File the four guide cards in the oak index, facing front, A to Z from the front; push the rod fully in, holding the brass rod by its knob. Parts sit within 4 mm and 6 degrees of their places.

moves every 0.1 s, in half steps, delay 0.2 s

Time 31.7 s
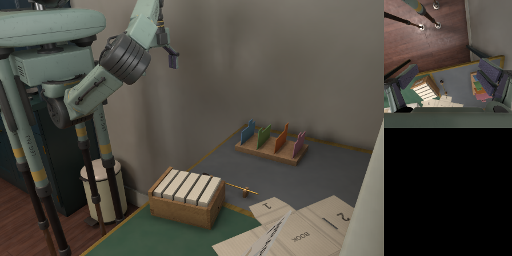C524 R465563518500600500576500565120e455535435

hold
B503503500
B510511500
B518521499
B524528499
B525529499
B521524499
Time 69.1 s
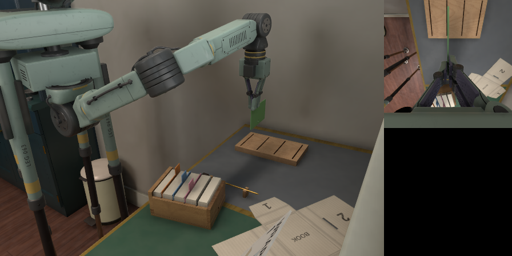C524 R542585483500600500581500442002e476542428

B514460500
B514458500
B514457500
B515457500
B515456500
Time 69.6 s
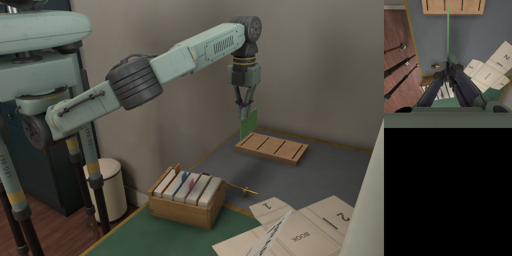C524 R531585463500600500581500442002e464542409

B515457500
B515457499
B515457500
B514459500
B513460500
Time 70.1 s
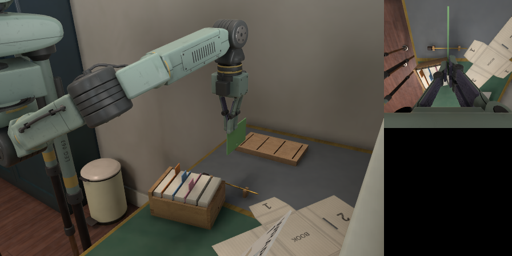C524 R518585442500600500581500442002e451542387

B512463500
B512465500
B511468500
B510471500
B509474500
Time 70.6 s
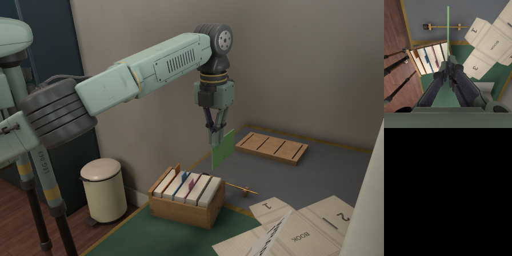C524 R506585423500600500581500442002e440542368

B508477500
B506481500
B505485500
B504490500
B502494500
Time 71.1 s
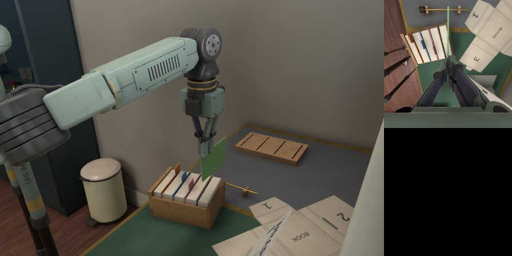C524 R500585412500600500581500442002e432542355

B501497500
hold
hold
hold
R496494502500492500500
R493488503500484500500
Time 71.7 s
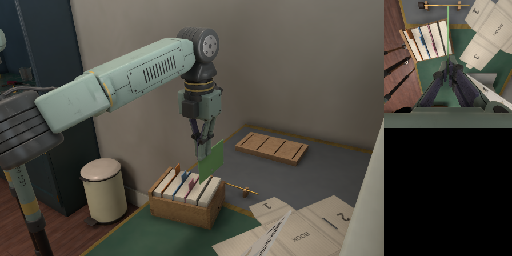C524 R498585410500600500581500442002e431542353

R489484505500478500500
R487486505500476500500
R489510505500478500500
R494536502500486500500
R498542501501492502500
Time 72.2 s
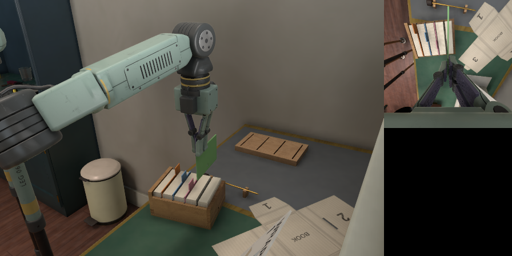C524 R496583411500600500589500455002e430542352

R500530500
R500516500
hold
R500500500
hold
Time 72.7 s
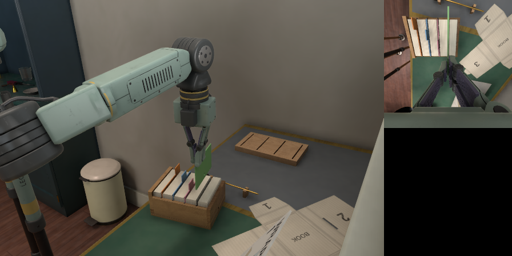C524 R495591411500600500592500462002e431545350

R500502500
R500516500
R500532500
R500532500
R500526500
R500524500
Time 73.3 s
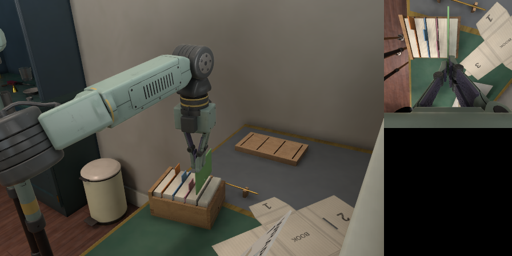C524 R495595411500600500592500461002e431547349

R500526500
R500532500
R500542500
R500550500
R500552500
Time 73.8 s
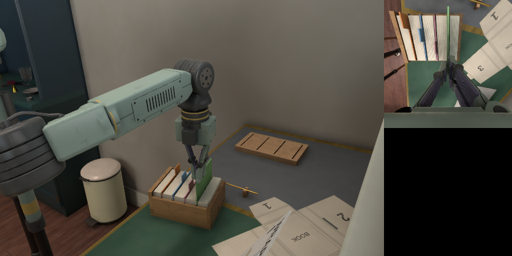C524 R495602411500600500592500461002e432550348

R500544500
R500536500
R500522500
R500508500499500498514
hold
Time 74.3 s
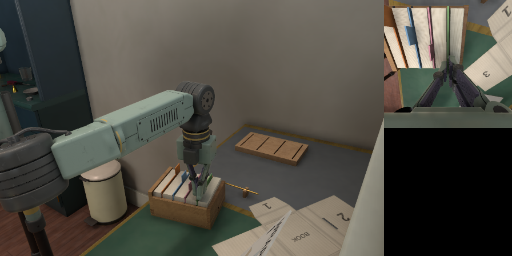C524 R495615411500600500592500461002e433556346

R500500500500500500500
hold
hold
hold
hold
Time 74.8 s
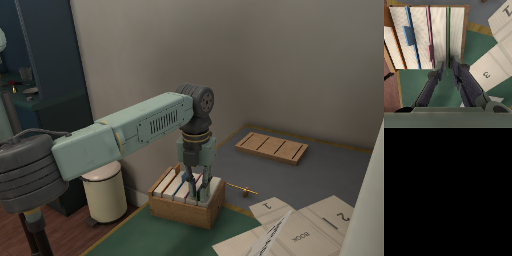C524 R495615411500600500592500461020e433556346

hold
R500470500
R501440502500498500511
R500432515499488498500
R501440530497478497500
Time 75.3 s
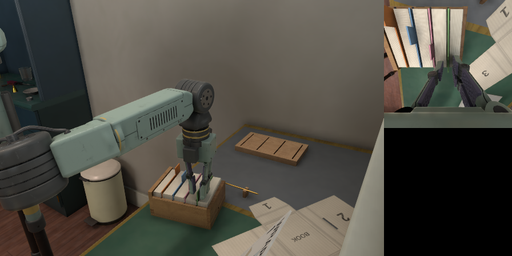C524 R495611411500600500592500462020e432555346

R502462542497470497500
R504484546496466495500
R505496548494464496500
R503498549494464496500
R502500547494464496500
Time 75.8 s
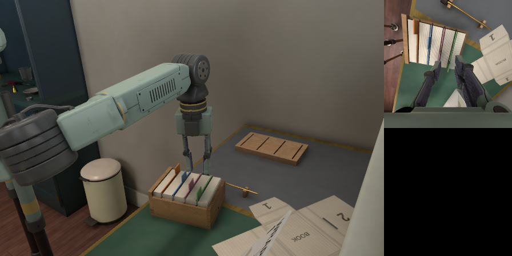C524 R496600421504600497599496486031e434550353

R504504546495464498500
R504506546495464498500
R502508547494462496500
R503510544494464496500
R504512546494464496500
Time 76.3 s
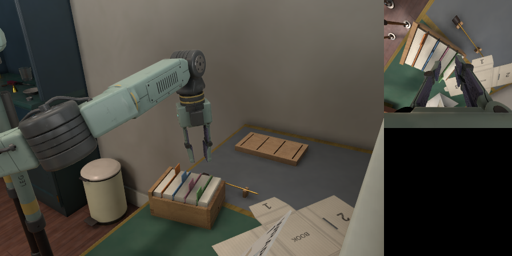C524 R497601434508599494598494521031e439550364

R503514544493464499500
R501516545493464499500
R502518542492464497500
R502520542492464497500
R503524544491464499500
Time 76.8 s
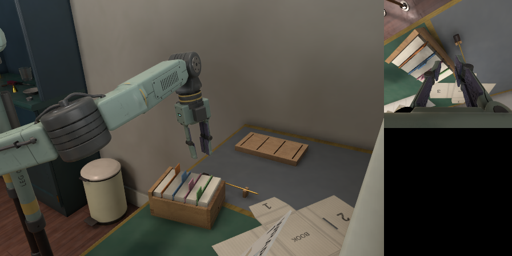C524 R498604445512599491586494550031e443552374

R503528544491464499500
R502542540491468499500
R502554532493472499500
R502554521496482500500
R501542508497492499500
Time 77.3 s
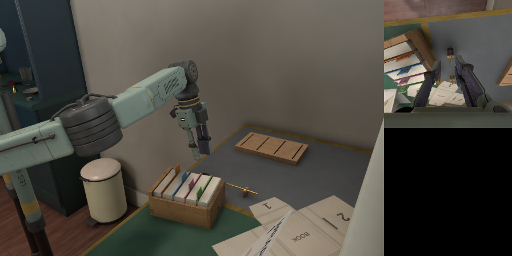C524 R498612456517598487565499576031e446556384

R501522502
hold
hold
R497516499
R496532500
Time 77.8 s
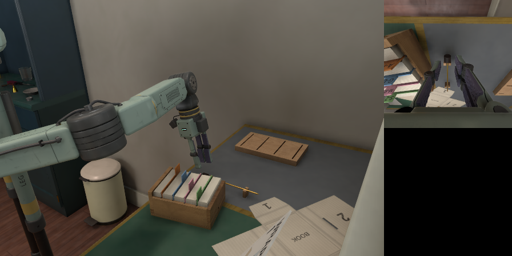C524 R499621459519597486558500581031e447560387

R496538500
R498536501
R500532500
R500526500
R500514500
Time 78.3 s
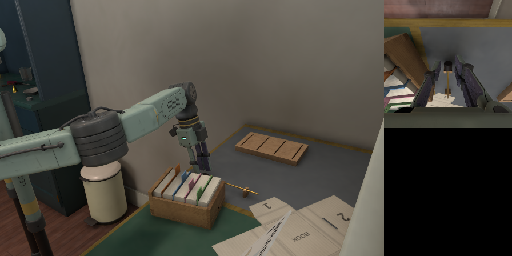C524 R498629459518597486558500581031e448563386

hold
hold
R500500500500500500469
hold
hold
hold
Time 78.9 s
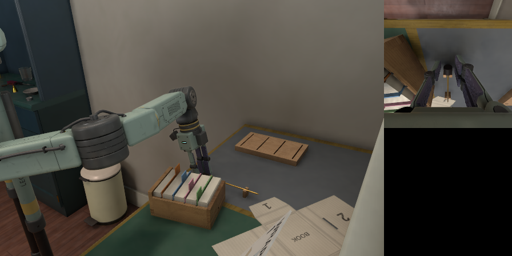C524 R498632459518597486558500581029e448565386

hold
hold
hold
hold
R499494498
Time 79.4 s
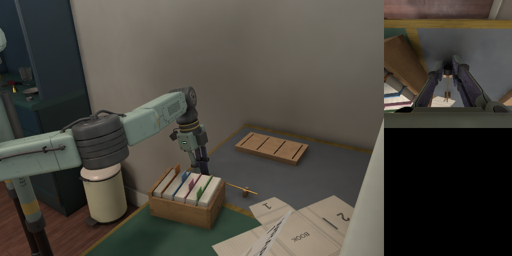C524 R498632459519597486558500581019e448565386

R499482498
R500468500
R500456500500502500500
R498456501
R500466500
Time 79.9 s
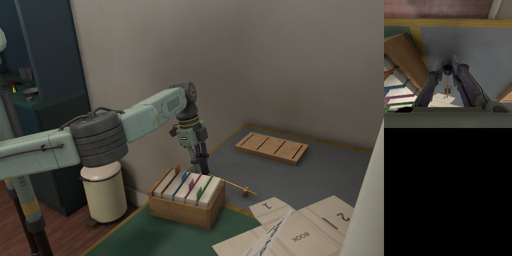C524 R498627459518597487558500582019e448563386

R500480500
R500492500
hold
hold
hold
hold
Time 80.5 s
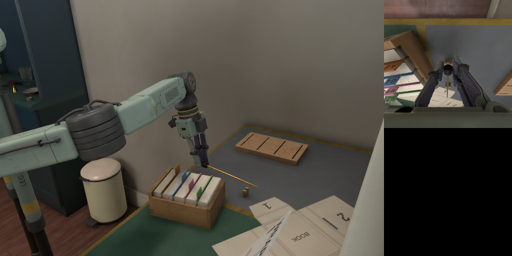C524 R498621459518597487558500581019e447559386

R501502502
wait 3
R472498510499496498500
R441494524499494498500
R415490535498492496500
R403490542498490496500
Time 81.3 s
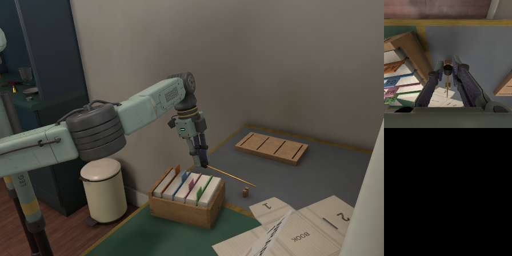C524 R497621459518597487558500581019e447559386

R398492542498488496500
R395492544497488497500
R396490543497490497500
R397490545497490499500
R397492545497490499500
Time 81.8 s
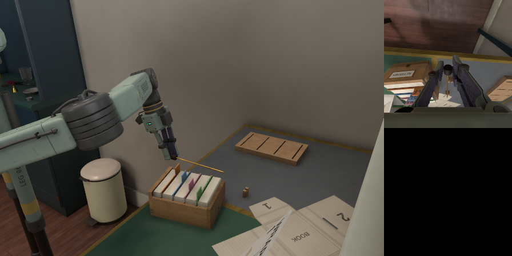C524 R473619470524596487550499587019e445554389

R396492541497490497500
R395496533498490496500
R397502517498490496500
R402516482497492499500
R416528448498496501500
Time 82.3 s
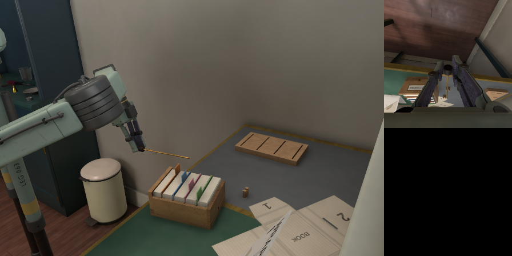C524 R441616482529595488541500591019e443549402

R433538426
R449542417e510514455
R466546419
R485544426
R500538442
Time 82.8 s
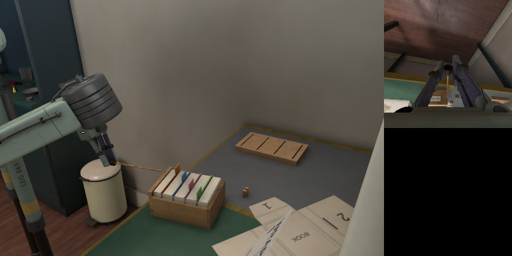C524 R420624468531594488537500593019e444549398

R507528460
R507514480
R501504493
hold
hold
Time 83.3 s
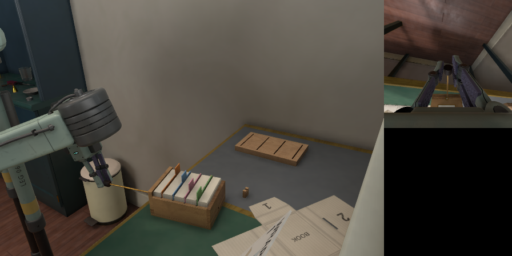C524 R419633455530595488537500593019e445552387

R504500498
R507500497
R509500496
R511500495
R511502495
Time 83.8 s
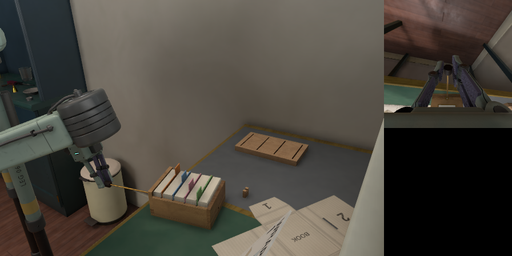C524 R420633454530595488537500593019e445552386

R508502494
R508500494
R511500495
R513500495
R513500495
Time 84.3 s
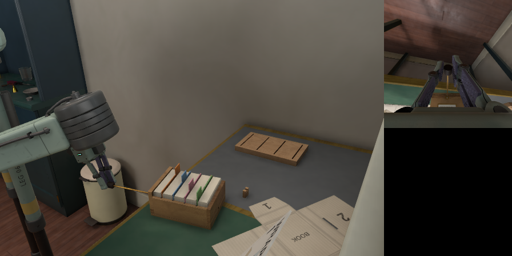C524 R422633453530595488537500593019e444552383

hold
hold
hold
R516502491
R529502486
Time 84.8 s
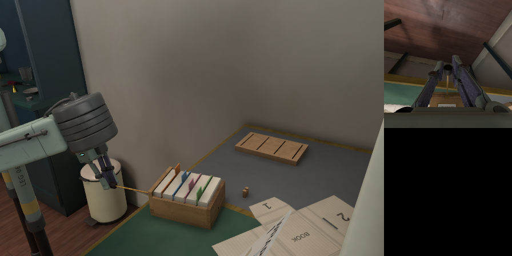C524 R424633453530595488537500593019e444552381

R535502485
R537502485
R537502485
R539502484
R537502485
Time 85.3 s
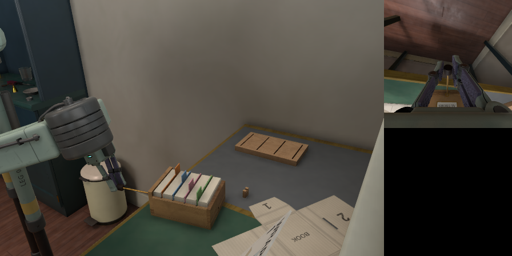C524 R431633449530595488537500593019e443552375

R538500482
R536500483
R539500484
R537500485
R536502483
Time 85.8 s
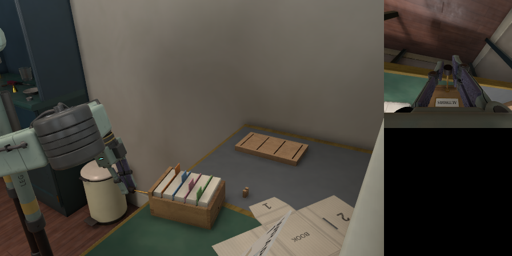C524 R440633446530595488536500593019e442553368

R538502482
R536500483
R539502484
R539502484
R538502482
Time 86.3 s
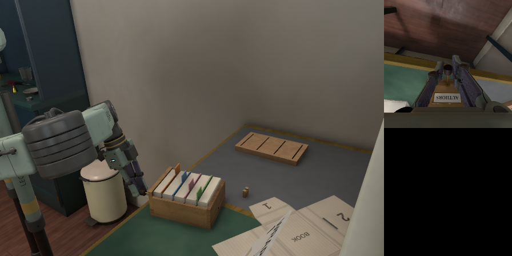C524 R450633442530595488536500593019e440553362

R540502481
R536502483
R533502484
R523502488
R517502493
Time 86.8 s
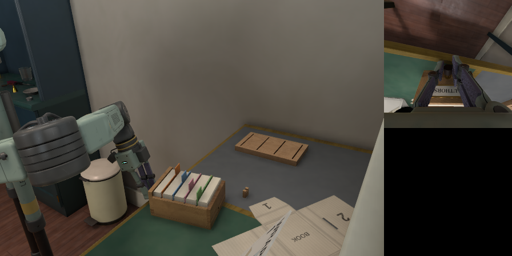C524 R459633438530595488536500593019e438554358

hold
hold
R505502496
R505504496499500498510
hold
R504502498
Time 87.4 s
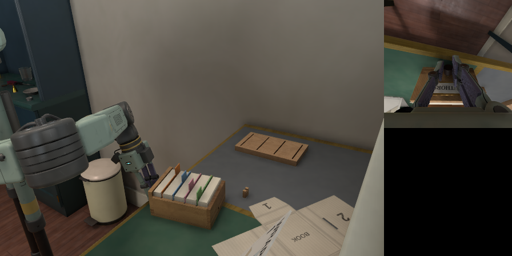C524 R461633437530595488537500593019e438554356

hold
R501498502
R493482505
R482464508
R470444512e496488502
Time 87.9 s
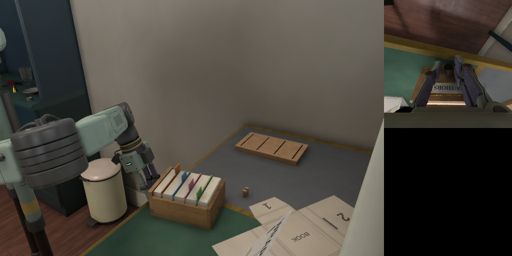C524 R461633437530595488537500593029e438554356

R469434513e503506501
R470434512e502500504
R476442510
R482454508
R489470505
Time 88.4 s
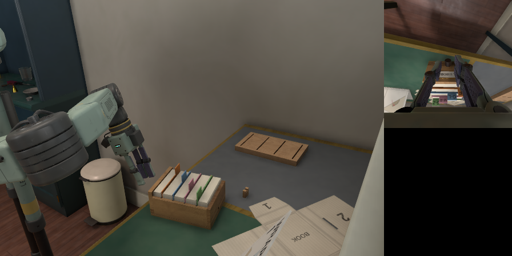C524 R455620439531594488537500593029e437552357

R494488502
hold
R501500502
hold
hold
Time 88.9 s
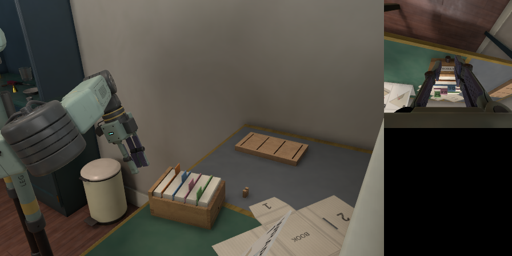C524 R452612441531594488537500593029e436548358

hold
hold
hold
hold
hold
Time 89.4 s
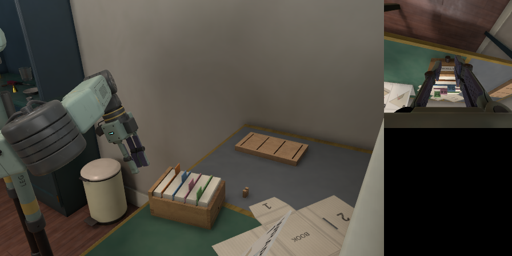C524 R452611441530594488537500593029e436548358

hold
hold
hold
hold
hold
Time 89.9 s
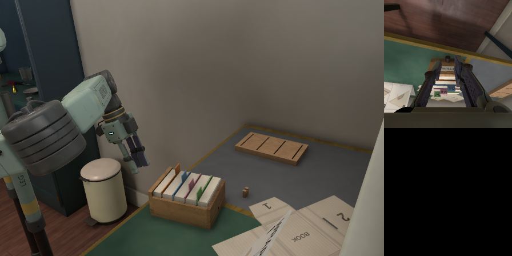C524 R452611441530594488537500593029e436548358

done
